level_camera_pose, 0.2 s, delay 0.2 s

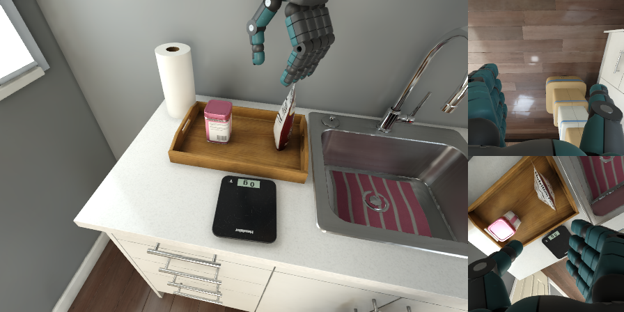R 105 210 502, -2 100 -7, 70 -3 -71, 85, tips 0 -57 180, 43 54 184, 14 54 184, -14 54 184, -43 54 184. L -345 391 -365, 0 100 0, 19 0 98, 156, tips 0 97 180, 43 -93 183, 14 -93 183, -14 -93 183, -43 -93 183. Camera 510, 2 71 70, 100 -3 0
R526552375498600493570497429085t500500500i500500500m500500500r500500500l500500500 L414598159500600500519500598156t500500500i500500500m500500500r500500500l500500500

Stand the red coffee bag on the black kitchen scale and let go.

R535555385500600491588496453084
